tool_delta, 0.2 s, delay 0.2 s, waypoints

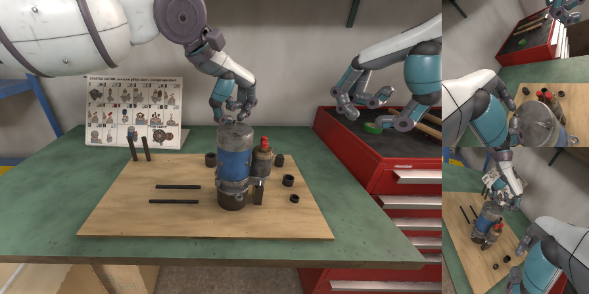R 249 138 307, 0 100 0, -52 0 86, 12, tips 24 36 134, 26 81 136, 9 54 93. L 32 196 444, 0 100 0, -77 0 -64, 4, tips 24 -40 133, 27 -76 135, 8 -54 92. Base. Camera 436, 0 52 86, 100 0 0

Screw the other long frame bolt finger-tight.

R500500500500500500501t500500500i500500500m500500500 L500501501500500500501t499500500i500500500m500500500 B500500500
